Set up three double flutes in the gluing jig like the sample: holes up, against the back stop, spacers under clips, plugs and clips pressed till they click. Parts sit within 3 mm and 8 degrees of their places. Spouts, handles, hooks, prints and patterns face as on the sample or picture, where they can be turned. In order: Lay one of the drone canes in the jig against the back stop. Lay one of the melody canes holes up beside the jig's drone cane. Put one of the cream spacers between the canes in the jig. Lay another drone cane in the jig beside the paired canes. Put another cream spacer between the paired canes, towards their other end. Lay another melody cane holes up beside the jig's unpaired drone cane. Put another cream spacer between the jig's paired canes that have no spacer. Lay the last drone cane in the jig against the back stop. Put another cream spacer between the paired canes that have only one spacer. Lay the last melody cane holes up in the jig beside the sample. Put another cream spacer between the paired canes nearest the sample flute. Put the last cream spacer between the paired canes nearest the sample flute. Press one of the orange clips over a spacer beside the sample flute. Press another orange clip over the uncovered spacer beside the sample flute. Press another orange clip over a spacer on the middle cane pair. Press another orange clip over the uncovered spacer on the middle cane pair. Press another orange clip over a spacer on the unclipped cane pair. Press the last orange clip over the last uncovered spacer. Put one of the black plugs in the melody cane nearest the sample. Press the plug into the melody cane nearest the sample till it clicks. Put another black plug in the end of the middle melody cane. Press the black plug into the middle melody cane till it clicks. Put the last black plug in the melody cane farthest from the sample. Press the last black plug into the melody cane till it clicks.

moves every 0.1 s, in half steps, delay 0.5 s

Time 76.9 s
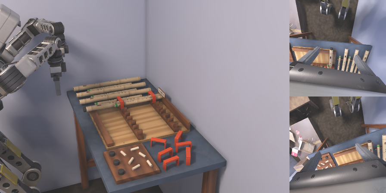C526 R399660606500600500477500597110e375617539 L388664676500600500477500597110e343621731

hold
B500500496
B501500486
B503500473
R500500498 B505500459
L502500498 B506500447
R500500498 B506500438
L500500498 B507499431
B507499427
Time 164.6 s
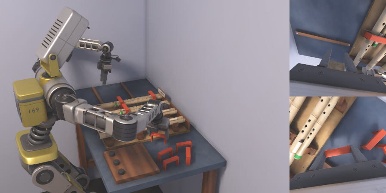C526 R515720601513594532593500462074e479658518 L436704718484598494536500407040e374644733

R503498611502526498500e524484611
R504500609502526498500
R504500609500526500500
R503500611500526500500
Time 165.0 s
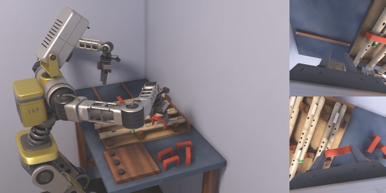C526 R516708619520594527581500442074e486653531 L436704718483598494536500407040e374644733

R503500611500526498500
R504500609502526498500
R504504607502526498500
R505508597500524500500
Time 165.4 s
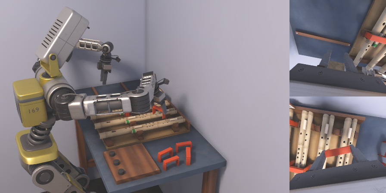C526 R517708643525594523568500427074e492650556 L436704718483598494536500407040e374644733

R504510585500522500500
R502514567500520498500
R503520547500516498500
R503518525500510498500
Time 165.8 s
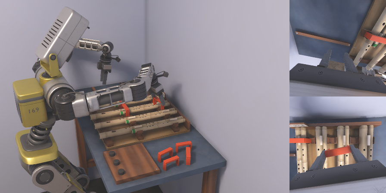C526 R518708666529594518552500415074e489651583 L436704718484598494536500407040e374644733

hold
hold
hold
R500504500
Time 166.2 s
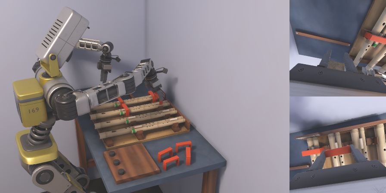C526 R518710683532594512538499407074e476655607 L436704718484598494536500407040e374644733

R500516500
R500530498502498500500
R498532498
R500528500
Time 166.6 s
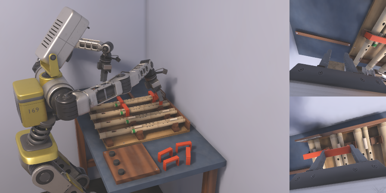C526 R519712685533594511535499406074e471657613 L436704718484598494536500407040e374644733

R502518502
R504508502
R502508500
R500512500
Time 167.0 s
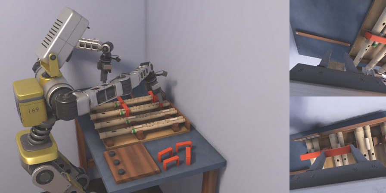C526 R519716685532594512536500407074e472659613 L436704718484598494536500407040e374644733

R500524500
R500536500
R500544500
R500548500
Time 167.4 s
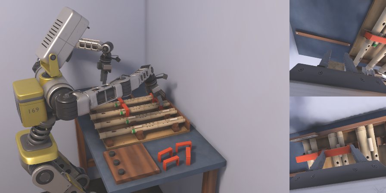C526 R519720685532594512536500407074e471661613 L436704718484598494536500407040e374644733

R500550500
R500546500
R500528500
R500510500
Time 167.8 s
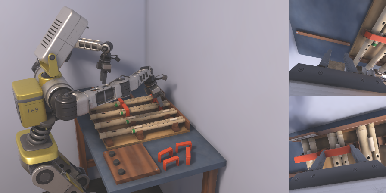C526 R519721685533593513536500407074e471662614 L435703718484599494536500407040e374644733

R500506500
hold
R500504500
hold
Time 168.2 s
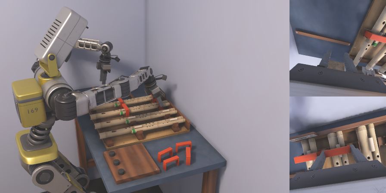C526 R519721685534593513536500407074e471662613 L435703718484599494536500407040e374644733

R502502500500500500500
hold
hold
hold
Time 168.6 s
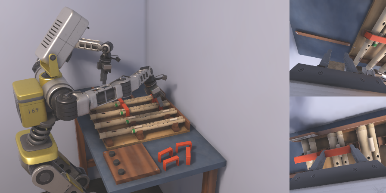C526 R519721685534593513536500407074e472662613 L436703718484598494536500407040e374644733

R500500500
hold
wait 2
R500500500500500500513
hold
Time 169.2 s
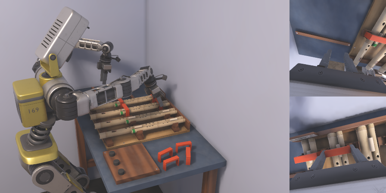C526 R519721685534593513536500407074e472662612 L436703718484598494536500407040e374644733

hold
R500492500500500502500
R500478500498500504500
R501454494498502504500
R502430484499506506500
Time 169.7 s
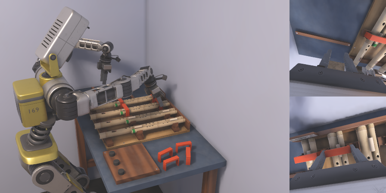C526 R519721685534593513536500407087e472662612 L436704718484598494536500407040e374644733

R511424457499510508500
R521438426499512510500
R527460402499514510500
R528478393499512510500
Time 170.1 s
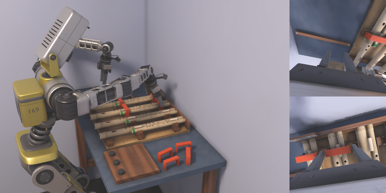C526 R519719685532594512536500407087e471661613 L436704718483598494536500407040e374644733

R529490391499512508500
R529498391499512508500
R529500391499510510500
R531500391499510510500
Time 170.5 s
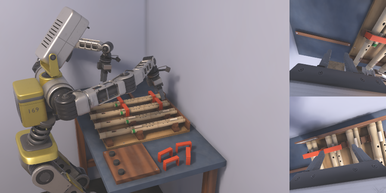C526 R521704676528595510530501405087e478652604 L436704718484598494536500407040e374644733

R531500391497510508500
R529502391497510508500
R529502391497510508500
R531502391499510508500
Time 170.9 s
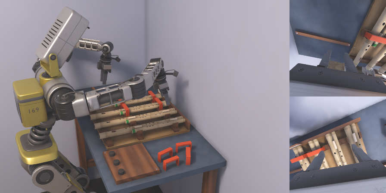C526 R527701653523597507521502402087e489649582 L436704718484598494536500407040e374644733

R531500391499510508500
R529500391499510508500
R528502393497510508500
R528506393497510508500
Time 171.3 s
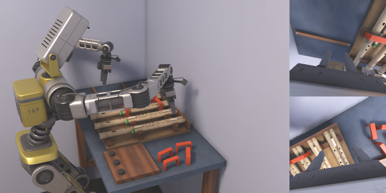C526 R533701632519598505514502401087e492649562 L436704718484598494536500407040e374644733

R528518393499512510500
R528534396499512510500
R524554414499512510500e493518475
R515572437497512510500e497522490
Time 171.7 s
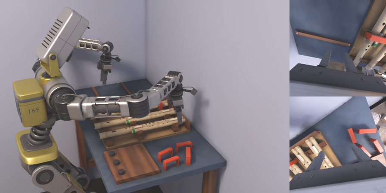C526 R539701606512599503506502400087e490650546 L436704718484598494536500407040e374644733

R508572463497510508500e498524498
R504558484500508504500
R500534498
R500514500
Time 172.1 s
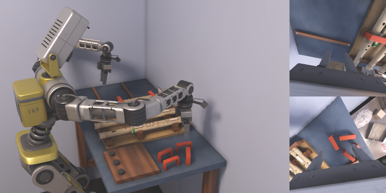C526 R545705583506600502498502400087e488653535 L436704718484598494536500407040e374644733

hold
hold
hold
hold
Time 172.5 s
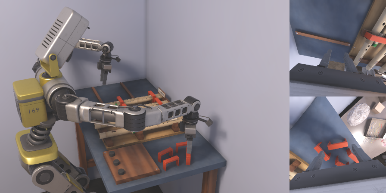C526 R548718573500600500491500400087e487658534 L436704718484598494536500407040e374644733

R500510502
R500524502
R500532500
R500532500498498502500
R500526500
R500520500500500500500
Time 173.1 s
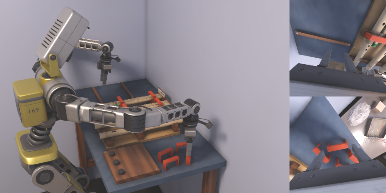C526 R548721573500600500489500401087e487658534 L436704718484598494536500407040e374644733

hold
R500502500
hold
hold
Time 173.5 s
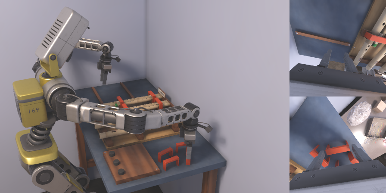C526 R548727573500600500490500401087e488661535 L436704718484598494536500407040e374644733

R500500500500500500475
hold
hold
hold
hold
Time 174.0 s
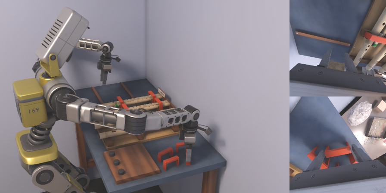C526 R548730574500600500490500401087e488662535 L436704718484598494536500407040e374644733

hold
R500498500
R500486500
R500466502500498500500
R493442507500494500500
R482424518500488500500
R463424538500486500500
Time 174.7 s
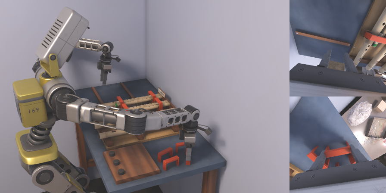C526 R548730574500600500490500401074e488662535 L436704718484598494536500407040e374644733

R445436556500486500500
R432458571500484502500
R425476576500486502500
R422490580500486502500e506484519
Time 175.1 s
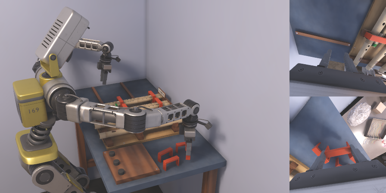C526 R547723574500600500492500400074e488659534 L436704718483598494536500407040e374644733

R422496580500488500500e507488523
R422500580500488500500e511496531
R422502580502488502500e512498538
R424500580502488502500e513494548
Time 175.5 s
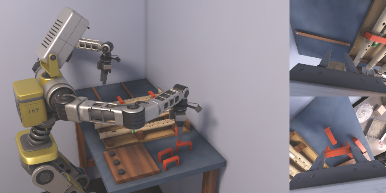C526 R534709587500600500504500400074e487654533 L436704718483598494536500407040e374644733

R424500580500488500500
R422500580500488500500
R422500580502488500500
R422500580502488502500
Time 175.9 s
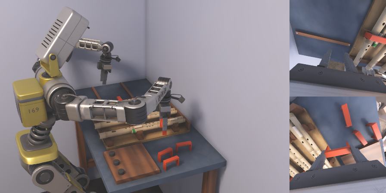C526 R518708605500600499514499401074e488652538 L436704718484598494536500407040e374644733

R424504580500486502500
R427508576500486500500
R434512567500488500500
R452518549502492500500
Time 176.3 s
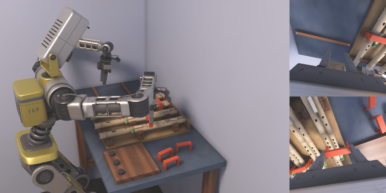C526 R501708622500600500522500403074e491651549 L436704718483598494536500407040e374644733

R473520529502494500500
R488514513
hold
hold
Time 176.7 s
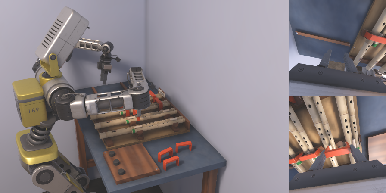C526 R485709639500600499532500405074e492651565 L436704718483598494536500407040e374644733

hold
R500514498
R500530498500500498500
R500534500
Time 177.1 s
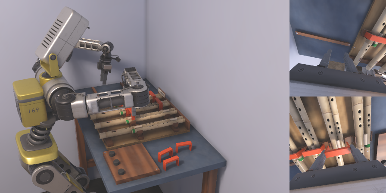C526 R480712644500600500535500406074e491653573 L436704718484598494536500407040e374644733

R500528500
R502518500
R504508502
R504508502
R500510500
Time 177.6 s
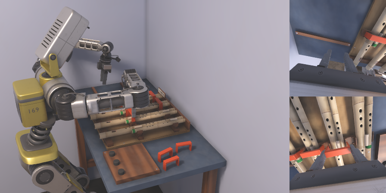C526 R480714644500600500535500406074e491654573 L436704718484598494536500407040e374644733

R500522500500500498500
R500530500e500508502
R500536500e500510504
R502540500
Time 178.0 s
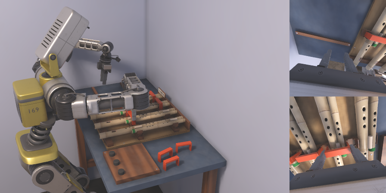C526 R480720644500600500535500406074e491656574 L436704718484598494536500407040e374644733

hold
R500538500
R500524500
R500510500
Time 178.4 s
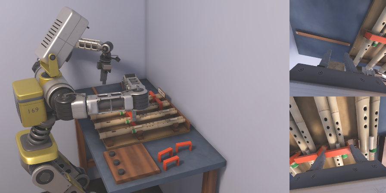C526 R480721644501600500535500407074e491657574 L436703718484598494536500407040e374644733

R500506500
hold
hold
hold
